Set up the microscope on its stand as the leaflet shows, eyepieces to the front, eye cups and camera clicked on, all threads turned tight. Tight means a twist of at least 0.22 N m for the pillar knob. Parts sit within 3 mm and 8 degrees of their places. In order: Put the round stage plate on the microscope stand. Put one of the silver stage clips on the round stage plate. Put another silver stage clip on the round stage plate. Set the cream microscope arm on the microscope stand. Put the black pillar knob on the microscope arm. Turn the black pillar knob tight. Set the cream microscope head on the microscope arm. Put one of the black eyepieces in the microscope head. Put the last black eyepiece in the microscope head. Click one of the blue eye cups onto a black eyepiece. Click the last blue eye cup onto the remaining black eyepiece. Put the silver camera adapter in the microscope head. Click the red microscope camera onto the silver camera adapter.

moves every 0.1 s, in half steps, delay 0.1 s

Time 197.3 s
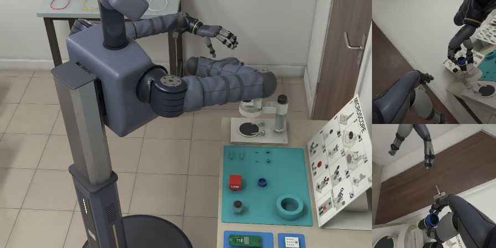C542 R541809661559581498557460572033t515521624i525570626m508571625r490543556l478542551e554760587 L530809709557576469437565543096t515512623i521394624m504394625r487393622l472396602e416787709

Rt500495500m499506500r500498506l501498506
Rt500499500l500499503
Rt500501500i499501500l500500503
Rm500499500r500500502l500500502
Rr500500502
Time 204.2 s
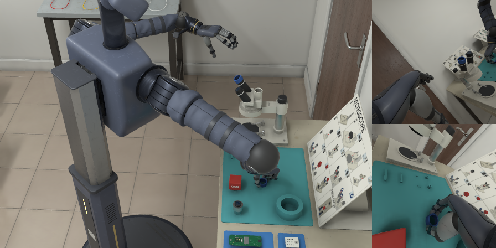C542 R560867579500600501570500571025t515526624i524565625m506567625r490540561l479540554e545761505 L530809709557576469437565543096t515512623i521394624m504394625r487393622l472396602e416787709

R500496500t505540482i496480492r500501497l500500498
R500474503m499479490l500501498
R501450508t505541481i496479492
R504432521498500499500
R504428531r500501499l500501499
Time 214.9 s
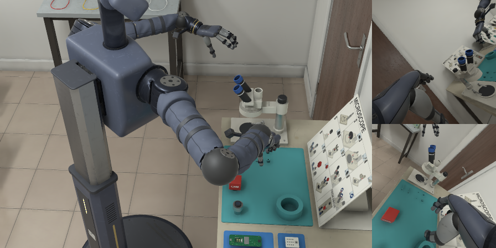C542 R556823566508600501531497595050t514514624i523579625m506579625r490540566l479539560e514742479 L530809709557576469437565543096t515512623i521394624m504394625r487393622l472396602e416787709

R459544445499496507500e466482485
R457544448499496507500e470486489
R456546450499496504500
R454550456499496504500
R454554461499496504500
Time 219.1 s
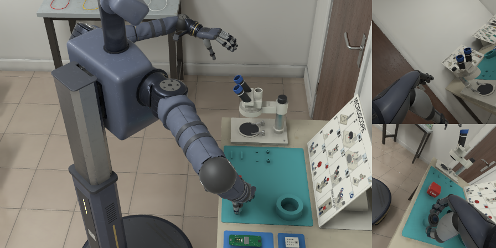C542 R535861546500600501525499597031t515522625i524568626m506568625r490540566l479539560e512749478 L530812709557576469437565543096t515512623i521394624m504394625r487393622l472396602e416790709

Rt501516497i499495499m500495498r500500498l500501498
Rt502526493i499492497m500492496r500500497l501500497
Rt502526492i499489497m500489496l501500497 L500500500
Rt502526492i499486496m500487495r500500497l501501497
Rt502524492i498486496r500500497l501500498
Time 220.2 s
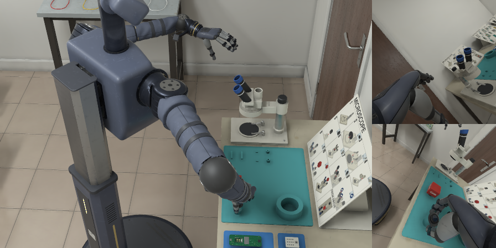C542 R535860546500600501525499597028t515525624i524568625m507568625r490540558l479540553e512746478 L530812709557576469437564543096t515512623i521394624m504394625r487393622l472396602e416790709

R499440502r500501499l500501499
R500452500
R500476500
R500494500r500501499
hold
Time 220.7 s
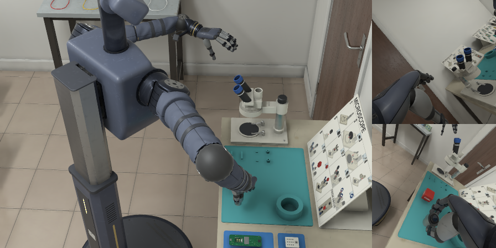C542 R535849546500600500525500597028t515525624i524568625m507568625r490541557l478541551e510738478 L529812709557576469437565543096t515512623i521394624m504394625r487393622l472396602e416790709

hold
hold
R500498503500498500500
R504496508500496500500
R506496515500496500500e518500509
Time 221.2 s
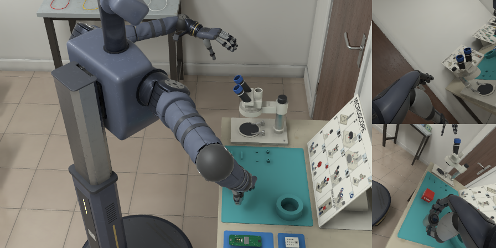C542 R535848546500600501524499597028t515525624i524568625m507568625r490542556l478541551e511738478 L530812709557576469437565543096t515512623i521394624m504394625r487393622l472396602e416790709

R507494521500494500500e524496511
R509492525500492500500e529498515
R510490533499490502500e535496517
R512488540500486500500e535498517
R511484547500484500500e530508516
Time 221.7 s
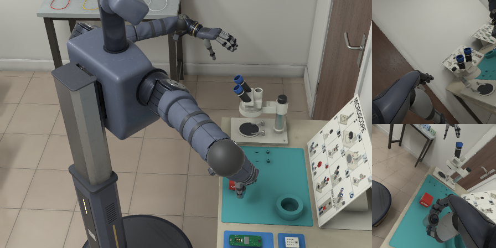C542 R537847553500600500517500599028t515525624i524568625m507568625r490542556l478541551e517737481 L530812709557576469437565543096t515512623i521394624m504394625r487393622l472396602e416790709

R515478565500480500500e530524516
R524466598500472500500e546542526
R530452626500466500500
R531444634500468500500
R527442624500478500500
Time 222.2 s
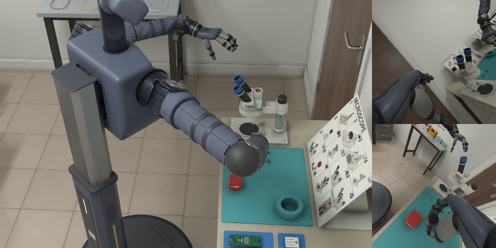C542 R544836581499600500490500600028t515525624i524568625m507568625r490542556l478541551e533747491 L530812709557576469437564543096t515512623i521394624m504394625r487393622l472396602e416790709

R524440611500488500500
R522438601e551540558 Le500500500
R521434596502502501500e542544556
R520434590502510501500e536546557
R524428585500516500500e534544560
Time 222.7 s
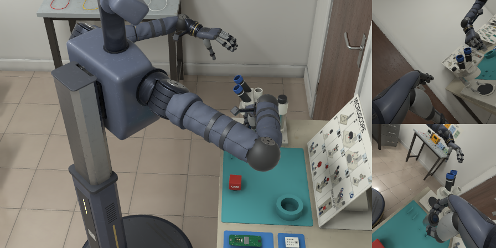C542 R550822605499600500486500599028t515525624i524568625m507568625r490542556l478541551e544756503 L530812709557576469437564543096t515512623i521394624m504394625r487393622l472396602e416790709

R522428576500520500500e530540562
R521428567500522500500e526540561
R518430561501524498500e521540563
R516434551501526498500e517538562
R516440541500526500500e514532557
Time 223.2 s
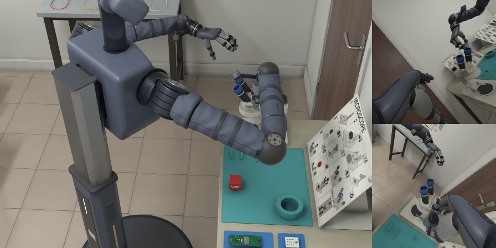C542 R556803624499600500506500600028t515525624i524568625m507568625r490542556l478541551e552767520 L530812709557576469437564543096t515512623i521394624m504394625r487393622l472396602e416790709

R514450531500524500500e512522553
R511460522500520500500e508518542
R506470515500514500500e505514532
R504482508500508500500e504506518
R502492504501504498500e501504508
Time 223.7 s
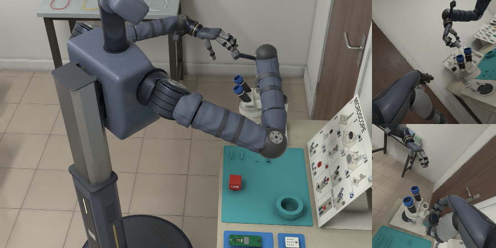C542 R559792630498600500524500597028t515525624i524568625m507568625r490542556l478541551e555774532 L530812709557576469437565543096t515512623i521394624m504394625r487393622l472396602e416790709

hold
hold
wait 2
R500500503
R501504521
R504510544
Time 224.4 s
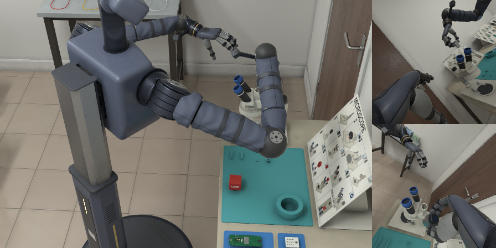C542 R559792632498600501525499597028t515525624i524568625m507568625r490542556l478541551e556775535 L530812709557576469437565543096t515512623i521394624m504394625r487393622l472396602e416790709

R503522564499500502500
R504530572
R503534564t503525492m499487495r499501499
R504534549
R502534530
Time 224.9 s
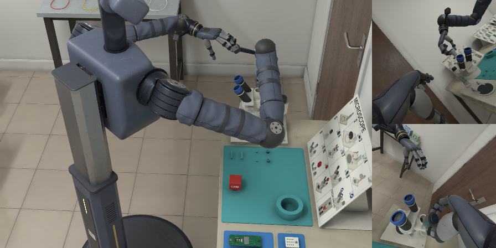C542 R561799647497600500525501597028t516525624i524568625m506568625r490543556l478541551e556779548 L530812710557576469436565542096t515512623i521394624m504394625r487393622l472396602e416790709

R499530514
R499520504
R500506500
hold
hold
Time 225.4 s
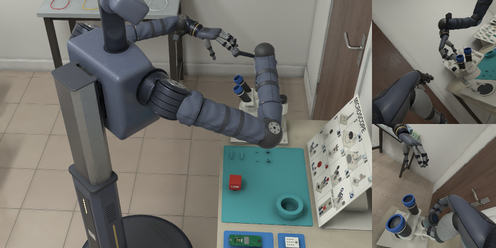C542 R561804650498600500525500597028t516524624i524568625m506567625r489543556l478541551e555782551 L530812709557576469437565543096t515512623i521394624m504394625r487393622l472396602e416790709

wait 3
R500500500
R500504500498500499500
R500506500
R499506502
R499506502
R498508499
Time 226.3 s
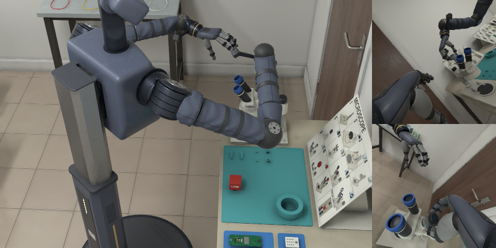C542 R561805650498600500525501597028t516524624i524568625m506567625r489543556l478541551e555782551 L530812709557576469437565543096t515512623i521394624m504394625r487393622l472396602e416790709

R498510499t501525492
R500512500
R500512500
R498512499
R498510499
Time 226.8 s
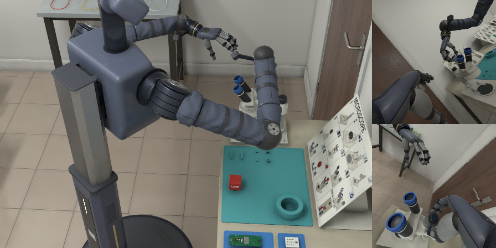C542 R561808650498600500525501597028t516525624i524568625m506567625r489543556l478541551e554783551 L530812709557576469437565543096t515512623i521394624m504394625r487393622l472396602e416790709

R498510499
R500510500
R500512500
R498510499
R498508499
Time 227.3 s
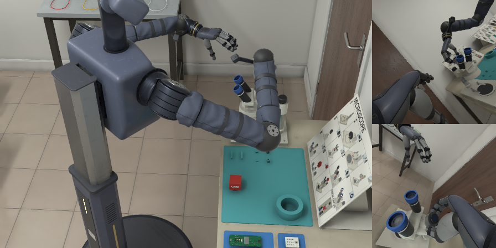C542 R561811651498600500525501597028t516525624i524568625m506567625r489543556l478541551e554784550 L530812709557576469437565543096t515512623i521394624m504394625r487393622l472396602e416790709

R500506500
R500506500
R498504499
hold
hold
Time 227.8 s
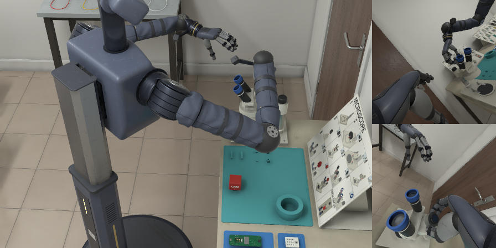C542 R561813650498600500525500597028t515525624i524567625m506567625r489543556l478541551e553785550 L530812709557576469437565543096t515512623i521394624m504394625r487393622l472396602e416790709

R500500500500500500500
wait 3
Rt501521494i499489497m500490497
R500502500t500509498i499495499m500496499
Rt500499500i500501500m500501500
R498504499t500498500i500502500m500502500
Rt500498500i500503500m500503500
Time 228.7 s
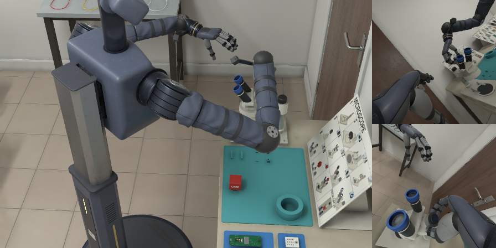C542 R561813651499600500525500597031t515523624i524569625m506569625r489543556l478541551e553785550 L530812709557576469437565543096t515512623i521394624m504394625r487393622l472396602e416790709

R501502498t500497500i500504500m500503500
Rt500491500i500510500m500510500r500499504l500499502
Rt500489500i500511500m500512500l501498505
Rt500492500i500509500r500498507l500499504
hold
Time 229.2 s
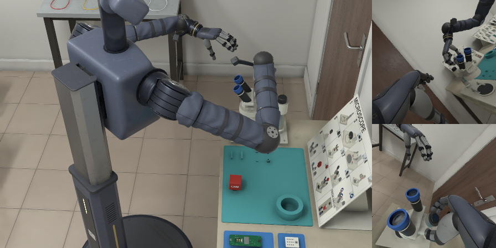C542 R561813650498600500525500597052t515513624i524580625m506581625r490542560l478540555e553785549 L530812709557576469437565543096t515512623i521394624m504394625r487393622l472396602e416790709

Rr500501503l500500502
Rr500500502
Rr500500502l501500502
Rr500499502
Rl501500502
hold
R500498500
R500480500l500499501
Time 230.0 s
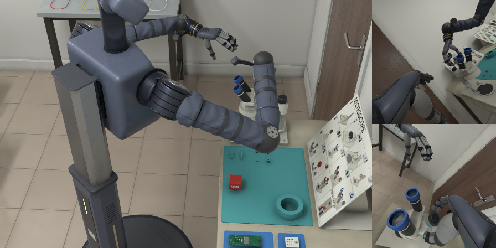C542 R561813650498600500525500597057t515511624i524583625m506583625r490540566l479540559e553785550 L530812709557576469437565543096t515512623i521394624m504394625r487393622l472396602e416790709

R498458499
R503448487
R508452468
R512472443500498500500
R511496419
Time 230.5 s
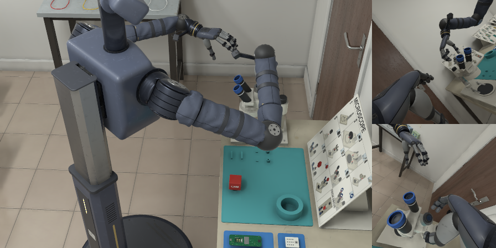C542 R562804647499600500525500597057t515511624i524583625m506583625r490540566l478539560e555781548 L530812709557576469437565542096t515512623i521394624m504394625r487393622l472396602e416790709

R506518405500496500500
R500530403
R491538406498496499500
R484542411
R478546411499496502500
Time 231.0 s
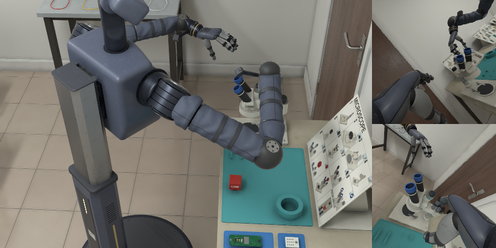C542 R562808624500600500522500598057t515511624i524583625m506583625r490540566l478539560e550777523 L530812709557576469437565543096t515512623i521394624m504394625r487393622l472396602e416790709

R474548413499496502500
R469550417500496500500
R464552420500496500500
R461554423500496500500
R459558426
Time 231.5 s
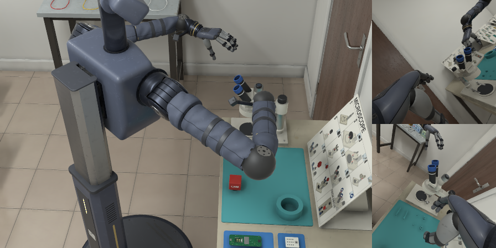C542 R555821601500600500519500598057t515511624i524583625m506583625r490540566l478539560e541760500 L530812709557576469437565543096t515512623i521394624m504394625r487393622l472396602e416790709

R456560430500498500500
R455560431500496500500
R454562436
R454564443500498500500
R456562455500498500500
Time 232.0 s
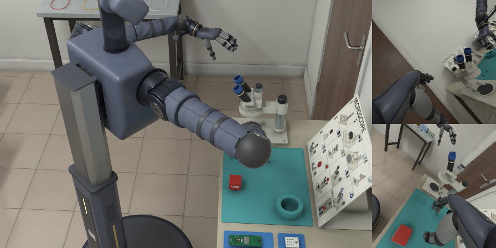C542 R542839581500600500516500599057t515511624i524583625m506583625r490540566l478539560e536743494 L530812709557576469437565543096t515512623i521394624m504394625r487393622l472396602e416790709

R466556465500496500500
R477552477
R487546487
R494528495
R498510499
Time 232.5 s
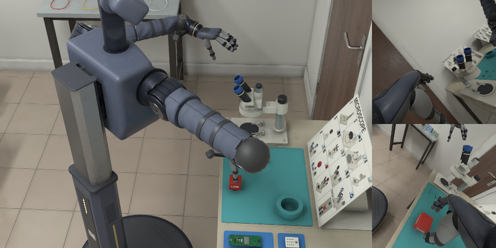C542 R535851575500600500514500599057t515511624i524583625m506583625r490540566l478539560e536748493 L530812709557576469437565543096t515512623i521394624m504394625r487393622l472396602e416790709

hold
hold
hold
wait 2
R502514501500498500500
R500528503
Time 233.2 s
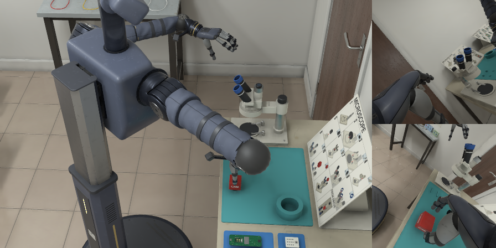C542 R535853574500600500514500599057t515511624i524583625m506583625r490540566l478539560e536749494 L530812709557576469437565543096t515512623i521394624m504394625r487393622l472396602e416790709

R500534503500498500500
R500534500
R500528500
R499520502
R500510500
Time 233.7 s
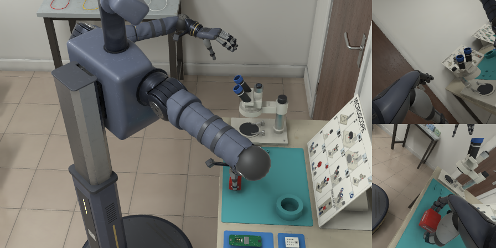C542 R535861575500600500513500599057t515511624i524583625m506583625r490540566l478539560e537756495 L530812709557576469437564543096t515512623i521394624m504394625r487393622l472396602e416790709

hold
hold
Rt500505500i500496500m500496500
Ri500495500m500495500
Rt500505500i500495500m500495500
Rt500504500i500495500m500495500
